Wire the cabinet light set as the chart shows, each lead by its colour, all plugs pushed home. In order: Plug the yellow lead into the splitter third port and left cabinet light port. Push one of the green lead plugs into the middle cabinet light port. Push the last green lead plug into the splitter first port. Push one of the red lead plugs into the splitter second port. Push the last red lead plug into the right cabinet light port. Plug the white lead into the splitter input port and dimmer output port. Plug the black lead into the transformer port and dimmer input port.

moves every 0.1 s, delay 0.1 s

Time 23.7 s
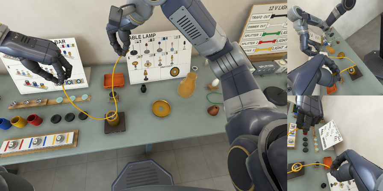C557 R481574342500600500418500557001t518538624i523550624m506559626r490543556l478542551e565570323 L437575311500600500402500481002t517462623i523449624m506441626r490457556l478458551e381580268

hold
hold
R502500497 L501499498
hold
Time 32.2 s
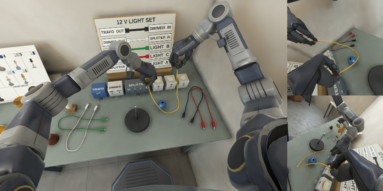C557 R541610362500600500401500483001t518538624i523550624m506559626r490543556l478542551e592588304 L505637354500600500401500485002t517462623i523449624m506441626r490457556l478458551e423589300

L502550501e514520494
L501543502e515516495
L500534504e515511497
L499524503
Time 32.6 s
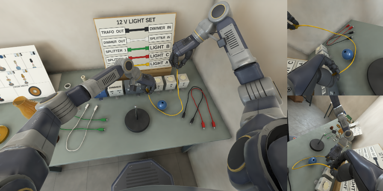C557 R541610361500600500402500482001t518538624i523550624m506559626r490543556l478542551e591588304 L506658355500600500401500485002t517462623i523449624m506441626r490457556l478458551e428597297

L499514502
R499499499 L499506501
hold
hold
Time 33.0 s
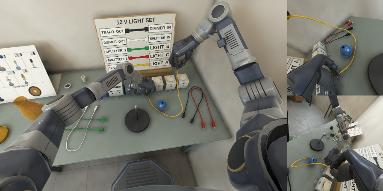C557 R541611362500600500402500482001t518538624i523550624m506559626r490543556l478542551e591588304 L506664357500600500401500485002t517462623i523449624m506441626r490457556l478458551e432600297

hold
hold
hold
R498499499 L498499500
hold
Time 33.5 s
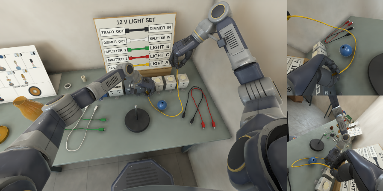C557 R540611362500600500402500482001t518538624i523550624m506559626r490543556l478542551e591588304 L506664357500600500401500485002t517462623i523449624m506441626r490457556l478458551e432600297

hold
R499499499
hold
R499501498
R500511495500503500500
R502525492500505500500e506516486
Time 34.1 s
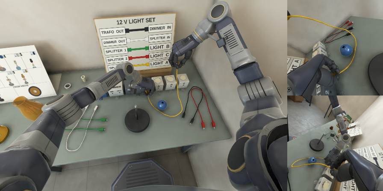C557 R540611362500600500402500482001t518538624i523550624m506559626r490543556l478542551e591588305 L506664357500600500401500485002t517462623i523449624m506441626r490457556l478458551e432600297

R504537489501507500500e507524479
R504545486501508500500e505530474 L499499498
R504548485500509500500e502531472 L496499496500501500500
R503548485500509500500e499529472 L492499493500502500500
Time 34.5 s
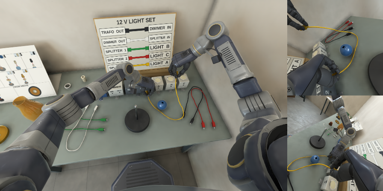C557 R542626358500600501400500492001t518538624i523550624m506559626r490543556l478542551e594598295 L506663357500600500401500485002t517462623i523449624m506441626r490457556l478458551e432600297

R503548486500509500500 L489500491500503500500
R504548486500509500500 L487501489500504500500
R504549486500509500500 L486501489500504500500
R504547487501508499500 L486501489500504500500t499489496m500509495
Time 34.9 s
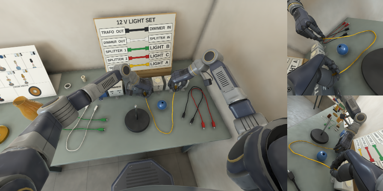C557 R544648352500600500400500506001t518538624i523550624m506559626r490543556l478542551e592611282 L502664354500600500401500490002t517462623i523449624m506441626r490457556l478458551e428601295

R503538495501506499500e493512486 L486503490500504500500
R503528504500504500500 L488506492500503500500
R503518510 L492509496
R502512512 L495512499500501500500
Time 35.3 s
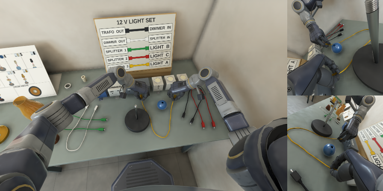C557 R546666350500600500401500516001t518538624i523550624m506559626r490543556l478542551e589618275 L496666350500600501400500495002t517462623i523450624m506441625r490457556l478458551e423603292

R502507510 L497511501
R501505507t499510497i499497499m500493497 L499508501t499491497i499503499m500507497
Rt499504499i500499500m500498499 L500504500t500497499i500501499m500502499
Rt500499500i500501500m500501500 Lt500501500i500499500m500499500
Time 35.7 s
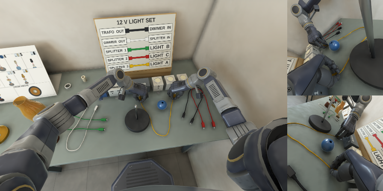C557 R546669355499600500401499516001t518538624i524550624m506558626r490543556l478542551e588617279 L495670351500600501400500496002t517463623i523450624m506442625r490457556l478458551e425605292

Rt500499500i500502500m500503500 Lt500501500i500497500m500497500
Rt499498500i500503500m500504500 Lt500502499i500496500m500496500
Rt500497499i500504500m500505500 Lt500502499i500495500m500495500
Rt498490499i502517500m500509499r500498503l500498504 Lt499509500i501483501m500493500r500500503l501502502
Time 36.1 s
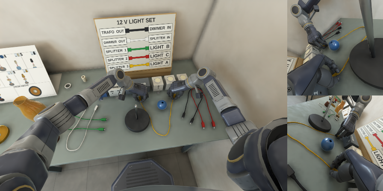C557 R546670355500600500401500516007t518534625i524552624m506561626r490543556l478542551e588617280 L495670351500600500400500496008t517466624i523448623m506439625r490457556l478458551e425605292

Rt498488499i502520500m500506499r500497504l500499503 Lt498511501i501480502r500501504l500501503
R499500499t498493500i500519500r500498507l501498506 Lt499507501i500484501m500496500r500502507l501502506
Ri499505501r500500504 Lt499503501i500496501r500501504
R499497498t499501501i499498501r500500503l500500503 L499498499i500502501r500499503l500500503
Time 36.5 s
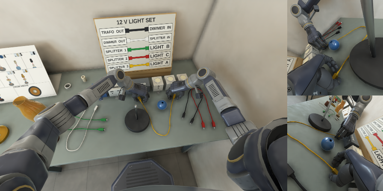C557 R546671355500600500401500516030t516524624i525570624m506568625r490540560l478540554e588617279 L495671351500600500400500496029t516475624i524429625m506433625r490459560l478460554e425605291

R500492499r500500502l500500502 L499492499r500500502l500500502
R500485500r500499503l500500502 L499485500500500500500i500502500l500500502e496492505
R502479504r500500502l501499502 L497480505t500499500
R504478508r500500502 L496479509r500500502
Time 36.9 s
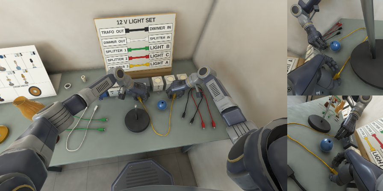C557 R547666355500600500401500516029t515525625i524569625m506568625r490540565l478539559e589615280 L495666351500600500400500496029t515476624i524431626m506432625r490459564l478460559e423602293

R503486507 L497486507r500500502
L498494502r500501501
hold
hold
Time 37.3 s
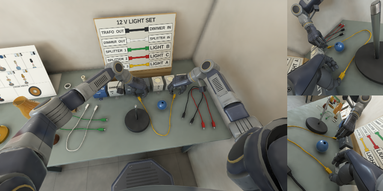C557 R548662358500600500401500516029t515525625i524569625m506568625r490540566l479539559e590613282 L494662354500600500400500496028t515475624i524432625m506432625r490459566l478460559e423600294

hold
R499501497500505500500
R498503496500510500500 L500500498500499500500
R497504495500511499500 L501504496500493500500
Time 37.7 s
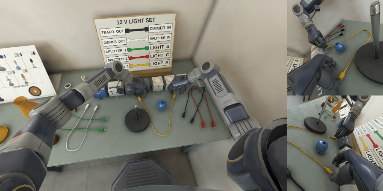C557 R548662357500600500402500521029t515525625i524569625m506568625r490540566l479539559e590614281 L494662354500600500400500496028t515475624i524432625m506432625r490460566l478460559e423600294

R498504495500511499500 L501507493500488500500
R498506496500509500500e499506490 L501509494500488500500
R498509497501506500500t500503500i500497500m501497500 L501510496500491500500t500497500i500503500m500502500
R499512498t500505499i499499500m500498500 L501513497t500495499i499502500
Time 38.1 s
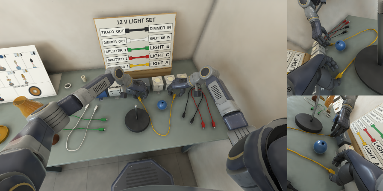C557 R547665356500600500407500536029t515525625i524568625m506568625r490540566l479539559e589618276 L495665352500600500402500481028t515475624i524432625m506432625r490460566l478460559e421603291

R499513499500501500500t500502500i500498500m500498500 L500514498t500498500i500502500
R499511499t500506499i500498500m500498500 L500511498t500495499i500502499m500502499
R500507499t500499500i500499500m500499500 L500506499t500501500i500501500m500499500
L499502499m500500501
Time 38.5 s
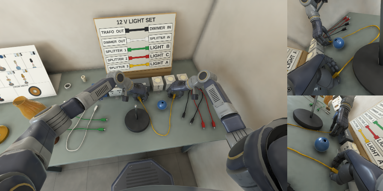C557 R547670356500600500407500537020t515530624i524566625m506565625r490540566l479539559e587620274 L495670352500600500402500479020t515470624i524435625m506434624r490460566l478460559e422606289

Rm500501500 Lm500500501
Rt500503500i500497500m500496500 Lt500498500i500503500m500503500
Ri500496500m500495500 L499501499i500504500m500505500
Rt500505500i500496500 Lt500496500i500505500m500505500
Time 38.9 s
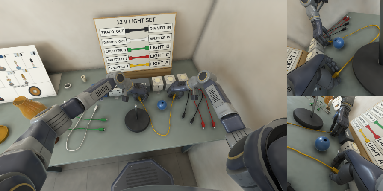C557 R547670356500600500407500537020t515529624i524564625m506564625r490540566l479539559e587620274 L495670352500600500402500479020t515471624i524436625m506435625r490460566l478460559e422606289

Rt500504500i500496500m500495500 Lt500497500i500505500m500505500
Rt500504500i500496500m500495500 Lt500497501i500506500m500505500
Rt500504500i500496500m500495500 Li500506500m500505500
Rt500499500i500495500m500500499 Lt499496500i500506500m500505500
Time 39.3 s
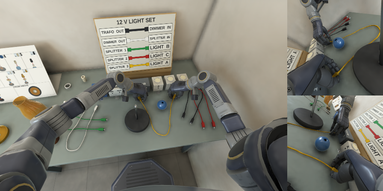C557 R547670356500600500407500537011t515533624i524559625m506558626r490540566l479539559e587620274 L495670352500600500402500479011t516467624i524440626m506441625r490460566l478460559e422606289

Ri500495500m500501499 Lt499499500i500507500m500501500
Ri500495500 Lt500495499i499503499m500502499
Rt500505499i500499500m500498500 Lt501487496i498507497m499506497r500500498l500500499
Rt501510498i499498499m500496499r500500498l500500499 Lt502481494i498509496m499509496r500500497l501500497
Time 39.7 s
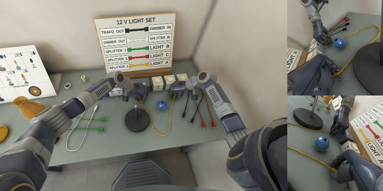C557 R547670356500600500407500537010t515532625i524555626m506559625r490540566l479539559e587620274 L495670352500600500402500479009t515467625i524444627m507443626r490460566l478460559e422606289

Rr500500497l501500497 Lt502481494i498510496m499510496
R499498499i499497498 L499500498r500500497
R499491499t500509497i499496498m500495498r500500497 L499493498r500500497l500500498e496495502
R499482498t501510497i499495498r500500497l500500497 L501485499l500500498e496492504
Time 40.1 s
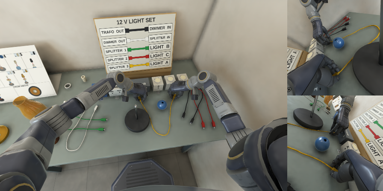C557 R547669356500600500407500537008t516535624i524556625m506558625r490540563l479539557e587619274 L495669351500600500402500479006t515465625i524444626m506443626r490460562l479460556e421605289

R497471492 L510475502501504500500r500500497l500500498e504488511
R495462486r500500497 L520472504500508500500l500499498e515484517
R493457480r500501497l500501498 L525483508500510500500r500499497l500499498e526485520
R492457477t501512496i499494498m499494497l501501498 L524498510500510500500
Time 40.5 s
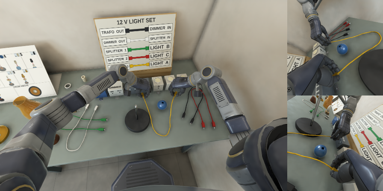C557 R546656352501600501407500537007t516535624i524556625m507558625r490540560l479539554e589619272 L501661353500600500401500486006t515465625i524444626m506444626r490460559l479460553e424601293

R493465479t501513496i499493498m499493497r500501498l500501498 L514506508500506500500l500499498
R494474485t501515495i499493497m499492496r500501498 L503509503r499499499
R495485491m500492497l500501499 L498506501
Rt500511497i499495498m500494498l500501499e504496502
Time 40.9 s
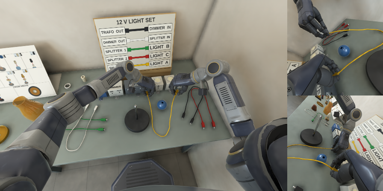C557 R542642344501600501407500537006t516535624i524555625m506558625r490541557l479540552e591618270 L506663356499600500400499494006t515465625i524444626m506443626r490459557l478459551e434599298

Rr499501499 Lr500499499
Rl500501499
Rr499501499
hold
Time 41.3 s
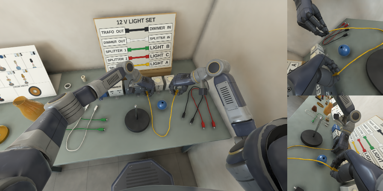C557 R542642344500600500407500537007t516535624i524556625m506558626r490542556l478542551e592618270 L506663357500600500400500494006t515465625i524444626m506443626r490458556l478459551e434599298

L499499499500501500500t502479493i498510496m500510495r500499500
L499499500501504500500t503476491i498512495m499512494
L500499502502506500500
L500499504501505500500t503475490i497512495m499513494
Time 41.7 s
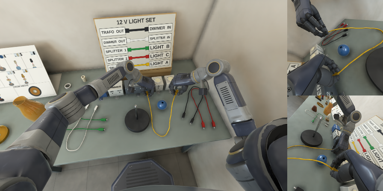C557 R543642344500600500407500537007t516535624i524556625m506558626r490543556l478542551e592618270 L506664357499600501400499498006t515465625i524445626m506443626r490457556l478459551e435598298

L499498504
hold
L497498500
L497498501
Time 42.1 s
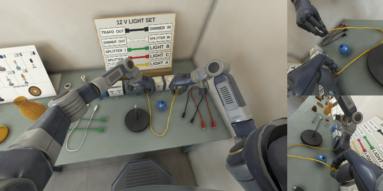C557 R542642344500600500407500537007t516535624i524556625m506558626r490543556l478542551e592618270 L506663359499600501400499501006t515465625i524445625m507443626r490457556l478459551e437597299

L497498503
L497498504
L497498505
L496498506
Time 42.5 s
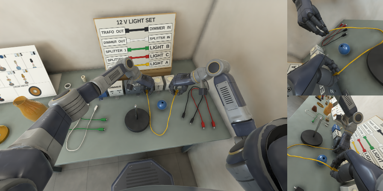C557 R542642344500600500407500537007t516535624i524556625m506558626r490543556l478542551e592618270 L505663360500600501400500501005t516464625i524445626m507443626r490457556l478459551e438597300

L495498508
L495498508
L495498509
L494498510
